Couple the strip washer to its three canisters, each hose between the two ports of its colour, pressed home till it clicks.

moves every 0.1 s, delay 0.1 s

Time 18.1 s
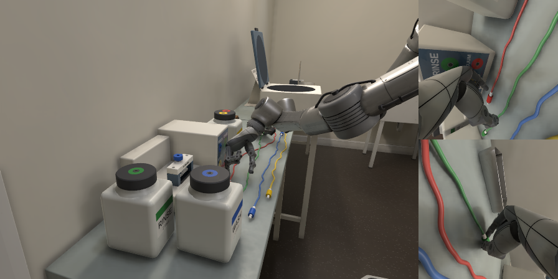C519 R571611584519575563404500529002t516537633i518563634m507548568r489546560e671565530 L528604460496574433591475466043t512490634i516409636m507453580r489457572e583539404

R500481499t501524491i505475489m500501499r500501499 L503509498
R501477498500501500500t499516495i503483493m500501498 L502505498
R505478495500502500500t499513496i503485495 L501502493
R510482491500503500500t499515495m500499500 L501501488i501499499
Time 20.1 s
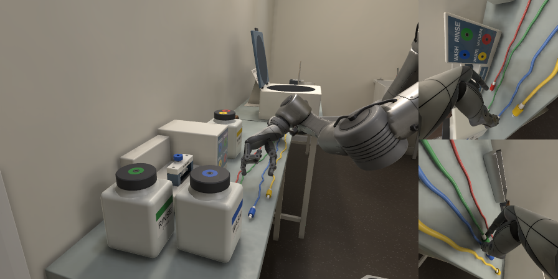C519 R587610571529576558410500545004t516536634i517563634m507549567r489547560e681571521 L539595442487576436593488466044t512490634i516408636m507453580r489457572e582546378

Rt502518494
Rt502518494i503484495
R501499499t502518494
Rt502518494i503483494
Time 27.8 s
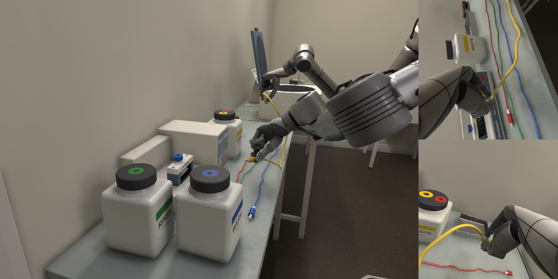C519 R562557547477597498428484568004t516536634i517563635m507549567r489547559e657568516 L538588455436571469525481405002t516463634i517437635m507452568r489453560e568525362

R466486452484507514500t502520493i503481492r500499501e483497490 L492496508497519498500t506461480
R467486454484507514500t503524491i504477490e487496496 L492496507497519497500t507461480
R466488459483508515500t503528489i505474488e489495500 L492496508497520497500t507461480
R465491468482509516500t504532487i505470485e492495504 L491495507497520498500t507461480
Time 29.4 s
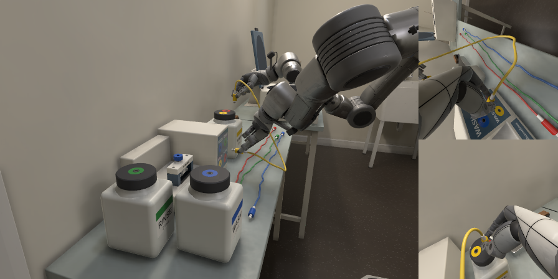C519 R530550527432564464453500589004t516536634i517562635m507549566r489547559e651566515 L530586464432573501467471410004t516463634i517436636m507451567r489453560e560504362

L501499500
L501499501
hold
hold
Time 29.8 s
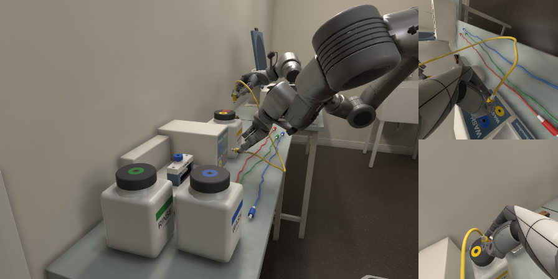C519 R530550527432564464453500589004t516535634i517562635m507549567r489547560e651566515 L530586464432573501467471410004t516463634i517436636m507451567r489453560e560504363

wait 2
R489504492499500500500 L495512497
R478509486497500500500e484494497 L488524496500499500500
R475511484t503520493i503481492r500499500e485492503 L486527496500499499500t505479492i504520492m500501501
R481510488498500500500t504524491i504477490e489493502 L486521497500499499500t505475490i505524490
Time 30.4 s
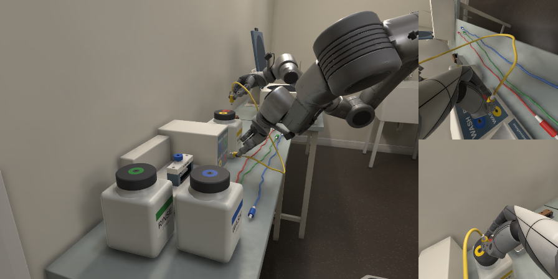C519 R522554522432563463453502588004t516536634i517562635m507549567r489547560e647564514 L526594463432574501468471410004t516463634i517436636m507451567r489453560e561509364

R489508493t504528488i505474487e492496498 L491513498t505471488i505528487
R495506496499500501500t504527489i505475488e495499496 L494507500t505478492i504521491m500499499
R498505498t503519493i503483493r500501500e497500497 L494503501t504481494i503518493
R498505499t503518494i503484494e497499498 L495502502
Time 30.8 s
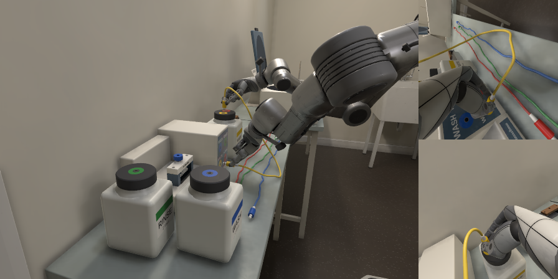C519 R519557520432562462453503588004t516536634i517562635m507549567r489547560e645563513 L522598463433574500468471410004t516463634i517436636m507451567r489453560e562511366

R498505500e497499499 L495501502t504481493m500500501
R499505500e498499499 L496501503t504481493
R500504499 L496500502
R501505499 L496498501
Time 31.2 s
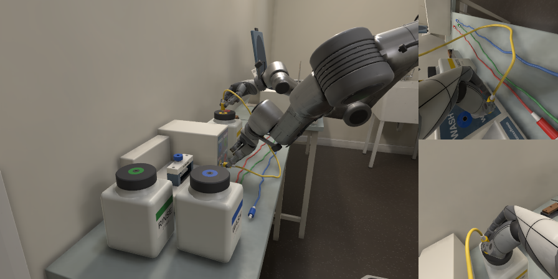C519 R518559520432562462453503588004t516536634i518563635m507549567r489547560e645564513 L520599464433574500468471410003t516463634i517436636m507451568r489453560e562511368

R501506500t503520493i502481492r500499500 L495498501t505480493i504521492
R501506501t504524491i503477490 L494499501t505476490i505525489
Rt505528489i505474488 L494499501t505472488i505529487
Rt505532486i506470485 Lt506468485i506532484
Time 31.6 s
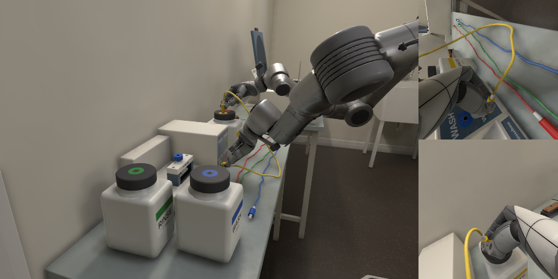C519 R518560520431562462453503588003t516536634i517562635m507549567r489547560e646564512 L519599464433574500468471410003t516462634i517436636m507451568r489453560e561510369

Rt506535483i507467482 Lt506465483i507536481
Rt506538481i508464480 L498499500t507462480i508539478
R500503500t506538481i508464479 Lt507462480
R500505500t506537481 Lt507462481
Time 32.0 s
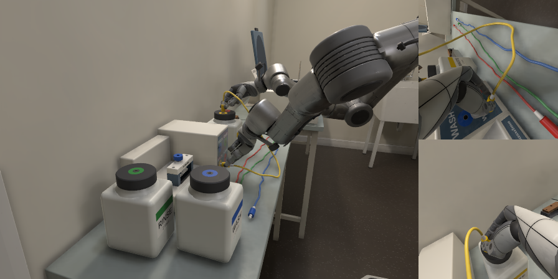C519 R518560520431562462453503588002t516537633i517562635m507549567r489546560e646564512 L519599464433574500468471410002t517462633i517436636m507451568r489453560e561510369

R500506500t506537481 Lt507463481
R501508500t506537481
R501510500t506537481
R500512500t506537481
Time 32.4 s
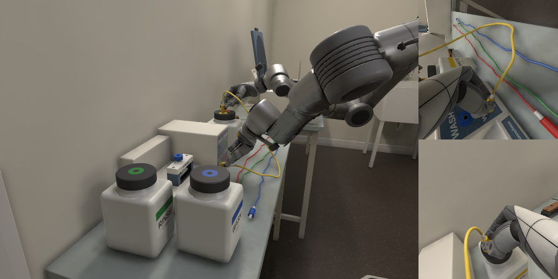C519 R518561520431562462453502588002t516537633i517562635m507549567r489546560e646564512 L519599464433574500468471410002t517462633i517436636m507451568r489453560e561510369

R500514500t506537481
R500516500t505537482i508463479e502501502
R500515500t505537482e502500506
R500516500t505537482e502500504
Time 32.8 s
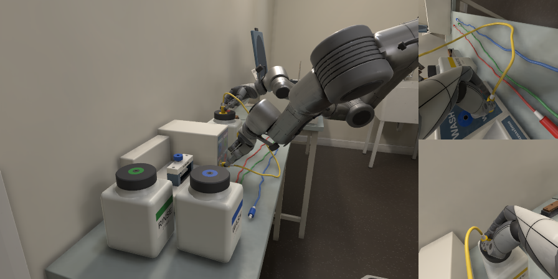C519 R518562520431561462453502588002t516537633i517562635m507549567r489546560e647564513 L519598464433574500468471410002t517462633i517436636m507451568r489453560e561510369

Rt505537482e501500500
Rt505536482
Rt505536482
R500514500t505536482
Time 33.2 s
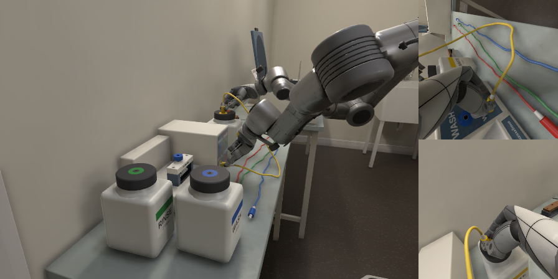C519 R518562520430561462453502588002t516537633i517562635m507549567r489546560e647564514 L519598464433574500468471410002t517462633i517436636m507451568r489453560e561510369

R500508500t505536482
R500502500t505536482
R500499500t505537482
R500497500t505537482
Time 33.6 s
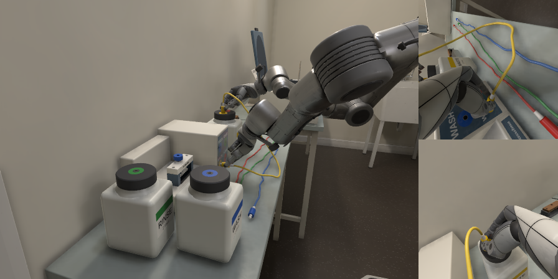C519 R518562520432562462453503588002t516537633i517562635m507549567r489546560e647564514 L519599464433574500468471410002t517462633i517436636m507451568r489453560e561510369

R500497500t505537482 L498498500500499501500
Rt505537481
Rt505537481
Rt505537481 Lt507463481
Rt503529488i506471486 Lt507463481
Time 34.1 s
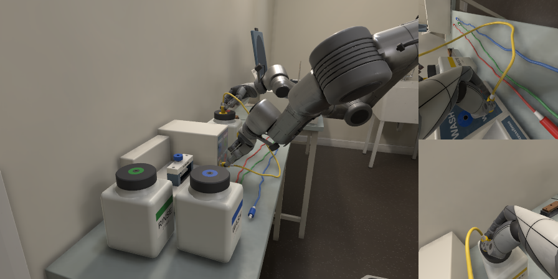C519 R518562520432562462453503588003t516536633i517562635m507549567r489546560e646564514 L519599465433574500469471410002t517462633i517436636m507451568r489453560e561511369

Rt501510497i502490497 Lt507463481
Rt500499500i500501500 Lt507463481
Lt507463481
Lt507463481
Rt500500499i500500499 Lt507463481
Rt500498499i500502499 Lt507463481
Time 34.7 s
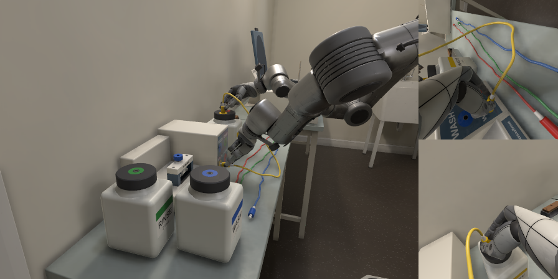C519 R518561520432562462453503588007t516534634i517565635m507549567r489546560e646563514 L519599465433574500469471410002t517462633i517436636m507451568r489453560e561511369

Rt499495500i499507500m500498503r500499503 Lt507463481
Rt499493501i499509501m500500505r500499505 Lt507463481
Rt499495501m500497506r500499507 Lt507463481
Ri500503500m499499507r500499506 Lt506463481
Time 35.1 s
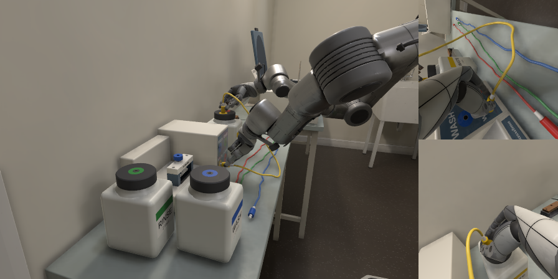C519 R518561520432562462453503588017t515527634i516574636m507547573r489545566e646563514 L519599465433574500469471410002t517462633i517436636m507451568r489453560e561511369

Rm499501505r500499505 Lt506463481
R502498500m500501504r500499504 Lt506463481
R508493503t500501500 Lt506463481
R514485507m500500502 Lt506463481
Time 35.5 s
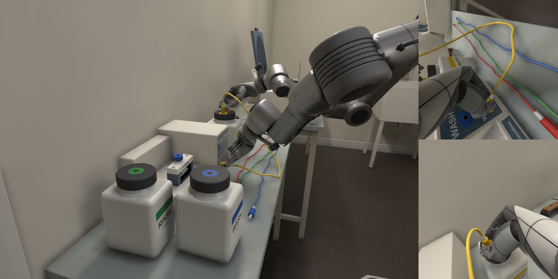C519 R520559521432562462453503588017t515527634i517574635m507547578r489544571e647564515 L519599465433574500468471410002t517462633i517436636m507451568r489453560e561511369

R518471506503495498500m500500502e503492524 Lt506463481
R518457502507488495500 Lt506463481
R512450495511482493500 Lt506463481
R504452488513479493500 Lt506463481
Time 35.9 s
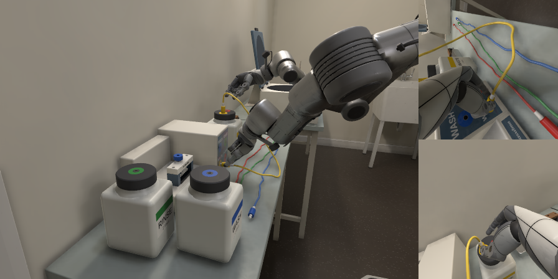C519 R526543521443571458438497579016t515528634i517574635m507547579r489544571e646558527 L519599465432574500469471410002t517462633i517436636m507451568r489453560e561511369

R495459481514478492500 Lt506463481
R488468476514478492500 Lt506463481
R480480471513478492500 Lt506463481
R474491467513478492500 Lt506463481
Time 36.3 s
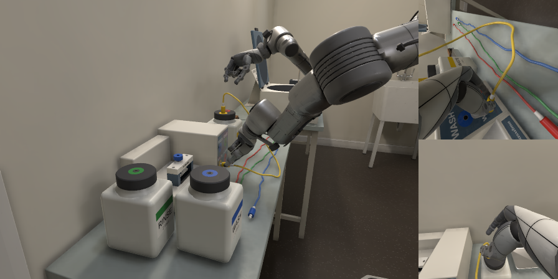C519 R520533510466585459417492555016t515528634i517574635m507547580r489544571e634543536 L519599465433574500469471410002t517462633i517436636m507451568r489453560e561511369

R470496465513478492500 Lt506463481
R469498464513479492500 Lt506463481
R469498463513479492500 Lt506463481
R470500464513479493500 Lt506463481
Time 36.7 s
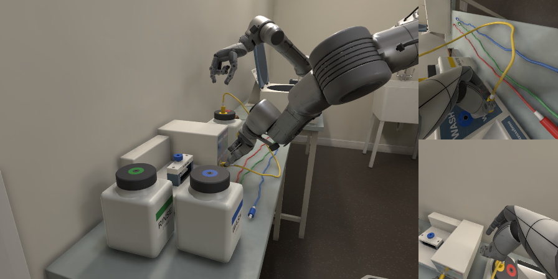C519 R508533496488594469403496525016t515528634i517574635m507547580r489544571e617527533 L519599465433574500469471410002t517462633i517436636m507451568r489453560e561511369

R474511468512481494500 Lt506463481
R479527473510484495500 Lt506463481
R488544484506491498500 Lt506463481
R496554494502497500500e504517490 L498499500t506463481
